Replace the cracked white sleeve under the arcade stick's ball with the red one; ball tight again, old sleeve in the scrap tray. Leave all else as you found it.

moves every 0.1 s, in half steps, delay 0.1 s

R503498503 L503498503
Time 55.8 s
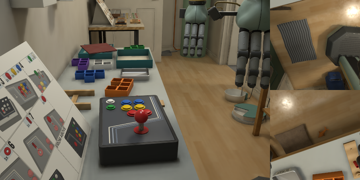C523 R553555482500600500474500404126t500425645i523574647m500574647r477574647e596474541 L562546385501600500526500597126t500576645i523426647m500426647r477426647e631453356

B501503499
L503498500 B503510496
R501500499 B506519493
B509529489
B511538486
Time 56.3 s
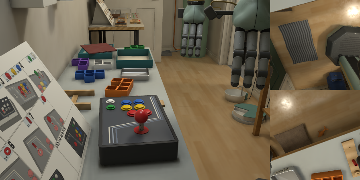C523 R549555479499600500472500404126t500425645i523574647m500574647r477574647e593475535 L557546381500600500528500596126t500576645i523426647m500426647r477426647e624453351

B513546484
B516552482
L503498500 B517556479
B518557478
B518560478
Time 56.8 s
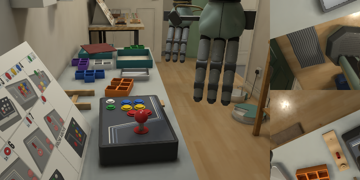C523 R536555464500600501466501406126t500425645i523574647m500574647r477574647e585475520 L537546366501600500534500594126t500576645i523426647m500426647r477426647e605453334

B518560478
R503498500 B518558479
B517554480
B514548482
B512541484
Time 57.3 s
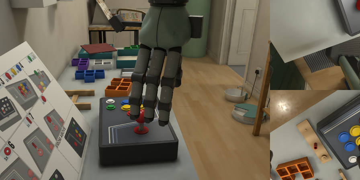C523 R516555446500600501458501409126t500425645i523574647m500574647r477574647e569475497 L509546349501600500542499591126t500576645i523426647m500426647r477426647e572453310

B510533488
B507524491
B504515495
hold
hold
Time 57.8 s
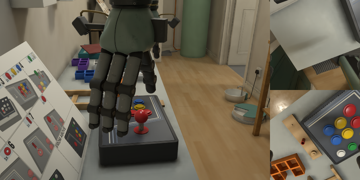C523 R509555441500600501455501411126t500425645i523574647m500574647r477574647e563474490 L499546344501600500544500590126t500576645i523426647m500426647r477426647e561453303

hold
hold
hold
hold
hold
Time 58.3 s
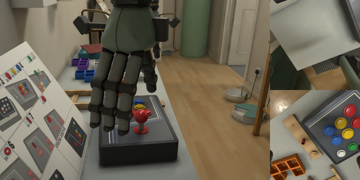C523 R509555441500600501455500411126t500425645i523574647m500574647r477574647e563475490 L500546344501600500544500590126t500576645i523426647m500426647r477426647e561453303

hold
hold
Ri500503499r500503499
Ri500511495r500511495
Ri500517491r500517491
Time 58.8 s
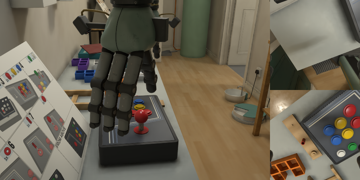C523 R509555441500600501455500411126t500425645i523577646m500574647r477577646e563475490 L500546344501600500544500590126t500576645i523426647m500426647r477426647e561453303

Ri500521487r500521487
Ri500517489r500517489
Ri500512492r500512492
Ri500508494r500508494
hold
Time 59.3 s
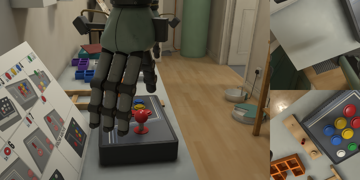C523 R509555441500600501455500411126t500424645i523602630m500574647r477602630e563475490 L500546344501600500544500590126t500576645i523426647m500426647r477426647e561453303

hold
R503502500t500504500m500496500 L504502510500508500500t500496500i500504500m500504500r500504500e487506499
R503506503t500507500m500493500e501496496 L506508525500520500500t500493500i500508500m500508500r500508500e472516495
R501508504500498500500t500510500m500490500e503492494 L506512539500526500500t500490500i500510500m500510500r500510500e463516501
R501510504t500511500m500490500e501494496 L507516548500528500500t500489500i500510500m500510500r500510500
R503512506500498500500t500509500m500490500e500498497 L508518558500530500500t500491500i500510500m500510500r500510500
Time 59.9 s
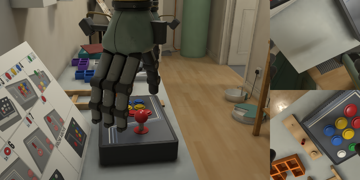C523 R509557441500600501456501410118t500431645i523603629m500566647r477603629e564474490 L500548349501600500555500584118t500569645i523434647m500434647r477434647e557455302

R503512508500498500500t500508500m500489500e503496497 L508520563500530500500t500492500i500511500m500511500r500511500
R503510506t500506499m500489499e503496497 L510520565500528500500t500494500i500511500m500511500r500511500
R501510504t500506499m500489499e500496497 L510520565501528501500t500494500i500511500m500511500r500511500e455498535
R501512504500498500500t500506500m500490500e500496497 L508522566501528501500t500493500i500511500m500511500r500511500e447510529
R501512504t500507500m500489500e501496496 L508522566501528501500t500492499i500511500m500511500r500511500e447510535
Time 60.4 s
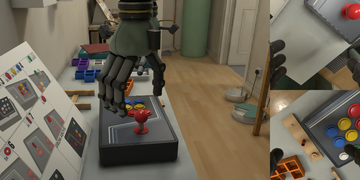C523 R509560443500600501457501410088t500443645i523603629m500549646r477603629e564472489 L501554367501600499578500563089t500557646i523451647m500451647r477451647e543454312

R501510504500498500500t500508500m500489500e501496496 L508522563500528500500t500492499i500512500m500512500r500512500e450508538
R503508506t500509500m500488500e501496496 L510520562500528500500t500491500i500505500m500505500r500505500e451510539
R504508504t500509499m500488500e500498497 L508518555503528500500t500490500i500505500m500505500r500505500e455514535
R503506503499498501500t500509500m500488500 L508514549503530500500t500490500e460516531
R501506501t500509500m500489500 L506510539501528501500t500490500e468512528
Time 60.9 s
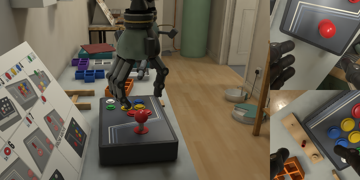C523 R509564444500600501458501409062t500453645i523603629m500533647r477603629e565471489 L503560384501600499592499540066t500546645i523462647m500462647r477462647e531457322

R503506503500498500500t500509500m500495500 L503508531500528500500t500497499i500504499m500504499r500504499e474510525
R503504503t500510500m500495500 L503504520500522500500t500487498i500509499m500509499r500509499e482510516
Rt500511500 Lt500498500i500501500m500501500r500501500
Rt500512500m500498500 L504498501t500494500i500501500m500501500r500501500
Rt500501500m500498500 Lt500502500i500496500m500496500r500496500
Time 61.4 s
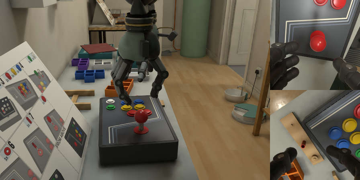C523 R509565444500600501459501409039t500466645i523603629m500523646r477603629e565472489 L503562389501600499597500523050t500535644i523468646m500468646r477468646e527458325

Rt500509498i500498501m500485496r500498501 Lt500502500i500497500m500497500r500497500
Rt500502500i500500499m500500501r500500499
Rt500505500i500501499m500503501r500501499
R504496501t500503501 L504498501
R506496503t500503500
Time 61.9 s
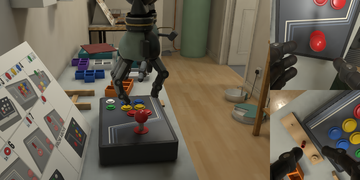C523 R509565444500600501459501409030t500473645i523603629m500521647r477603629e565472489 L503562389501600499597500523055t500537645i523465646m500465646r477465646e527458325

hold
hold
R503500500 L504500501
R504506501 L506516506500504500500t500496500i500504500m500504500r500504500
R507514504 L507536510500510500500i500502500m500502500r500502500
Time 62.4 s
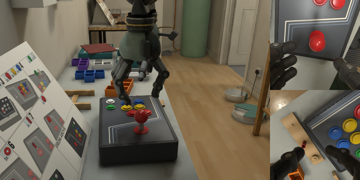C523 R509565444500600501459501409030t500475645i523603629m500523647r477603629e565472489 L504564390501600499598499522054t500537645i523465646m500465646r477465646e527458326

R510518507 L507550510500512500500t500485497i500507499m500507499r500507499e466524518
R509516505 L506552508500512500500t500498500i500502500m500502500r500502500e461540509
R507514504 L506546506501512501500t500498500i500504500m500504500r500504500e466538506
R507512504 L504534501501510501500t500498502i500506501m500506501r500506501
L507516501t500493501i500509501m500509501r500509501
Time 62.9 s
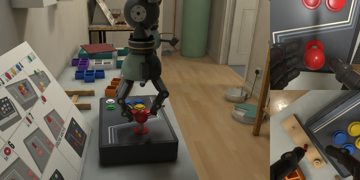C523 R510570445500600501459501409030t500475645i523603629m500523647r477603629e564474492 L504576392501600500599499511041t500530644i523471646m500471646r477471646e519466328

L510504501t500490500i500511500m500511500r500511500
Lt500488500i500512500m500500499r500512500
Lt500495498i500502499m500505498r500502499
Lt500487494i500504497m500512496r500504497
Lt500477488i500508495m500520494r500508495
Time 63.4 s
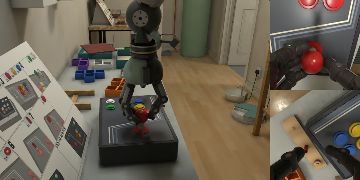C523 R511570445500600501459501409030t500475645i523603629m500523647r477603629e564474492 L505577392500600500599500511031t500521644i523482646m500472647r477482646e519466329

L503498500500496500500t500475487i500511495m500522493r500511495
L501496501500484500500t500474487i500511496m500526492r500511496
L501496501500468500500i500507499m500527492r500507499
L500496503500452500500i500504500m500528492r500504500
L500496503500436500500t500475487m500530491r500504500
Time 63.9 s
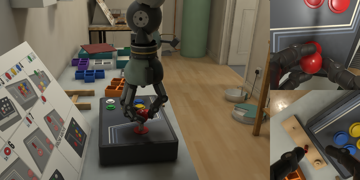C523 R511570445500600501459501409030t500475645i523603629m500523647r477603629e564474492 L506577392501600500595499532027t500516642i523494642m500472647r477491643e518466329

L497496503500414500500t500475488i500502500m500531490e493512499
L497496503500396500500
L496496501500388500500i500502499m500532489
L497496500500386500500e493514496
L499498499500386500500
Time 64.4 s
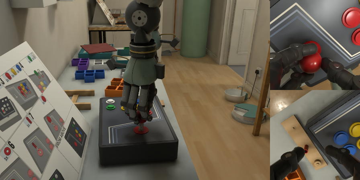C523 R511570446500600501459500409030t500475645i523603629m500523647r477603629e564474492 L505577393501600500532499595027t500516643i523494642m500472648r477493643e517469328

L497498497500388500500
L499496496500388500500
L501496496500388500500e493514493
L501498496500386500500
L503498494500390500500i500503498
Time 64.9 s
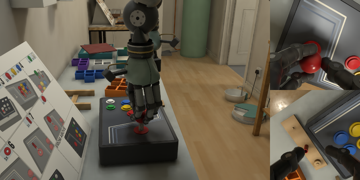C523 R510570445500600501459501409030t500475645i523603629m500523647r477603629e564474492 L503577393500600501435499576027t500516643i523494642m500472648r477493643e516472326

L506496494500388500500e496514493
L506498494501388499500
L507498496501388499500
L508496497499390499500
L510498498499388499500m500532488r500500501e493510499
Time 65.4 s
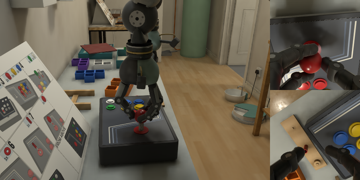C523 R510570445500600501459501409030t500475645i523603629m500523647r477603629e564474492 L503577391499600500402499483027t500516643i523495641m500472648r477493643e515474324

L510498498501388499500e494516494
L511498500501386499500e496512496
L510498501500388500500e494508500
L511498503500388500500e494508500
L510498504501390499500e496508499
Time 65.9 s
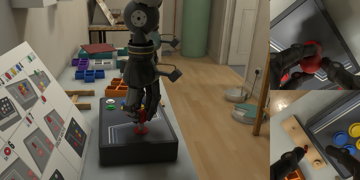C523 R511570445500600501459501409030t500475645i523603629m500523647r477603629e564474492 L504577390499600499466499406027t500516643i523495641m500472648r477494643e515477323

L509498505501390499500e499502501
L509498505500390500500e502488507
L507498507501390501500e502488510
L506498508501390501500e499498504
L506498508503390500500e496508501
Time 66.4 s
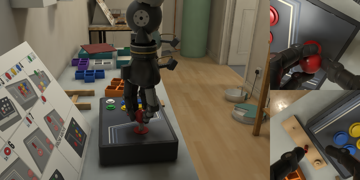C523 R511570445500600501459500409030t500475645i523603629m500523647r477603629e564474492 L505577390500600499563499422027t500516643i523495641m500472648r477493643e515475324

L503498508503396500500e494508500
L502498507501434499500i500501500m500533487r500500499e496506501
L500498506500474500500
hold
L499498504501500501500
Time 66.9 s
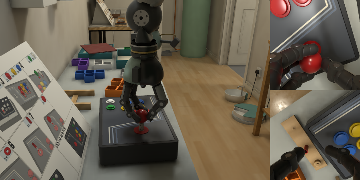C523 R511570445500600501459501409030t500475645i523603629m500523647r477603629e564474492 L506577391501600499593499462027t500516643i523495641m500472648r477493643e514476324

Lt500481492m500523493
L499498504501502501500t500493498m500509498
L499498504501504501500t500501500i500499500m500500501
L497498506501506501500m500499500r500499500
L497498506500506500500t500500499i500498500r500498500
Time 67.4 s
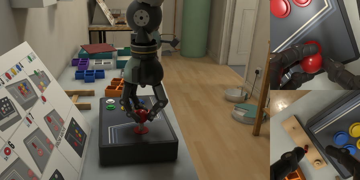C523 R511570445500600501459501409030t500475645i523603629m500523647r477603629e564474492 L505577391501600500592499460031t500519644i523495641m500471648r477494642e514476324

L497498506499506501500t500500499m500499499
L497498506500514503500t500501499i500496500m500497499r500494501
L499498504501550501500t500506500i500486503m500494499r500484503
L500498503500588500500t500512501i500477505m500493499r500477504
L500498500500606500500t500514501i500477505m500494500r500472504e500496503
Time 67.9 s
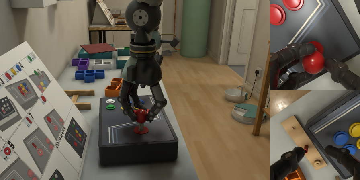C523 R511570445500600501459501409030t500475645i523603629m500523647r477603629e564474492 L505577391500600499571500429042t500525644i523483644m500466647r477482644e515475325

L500498500500610500500t500512501i500486503m500497500r500482502
L501498499500612500500t500505501m500500499r500493501
L503498500499612501500t500500501i500498500m500502499r500501500e501496504
L503498503499608501500t500498500m500503499
L501498501500608500500i500499500m500503500
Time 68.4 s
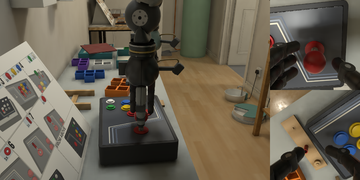C523 R511570445500600501459501409030t500475645i523603629m500523647r477603629e564474492 L504577391500600500476500403052t500534645i523469646m500465646r477467646e515473325

L501498501500610500500m500503500
L501498501500610500500m500503500e500496503
L503498500499610501500
L503498500499610501500
L503498503500610500500
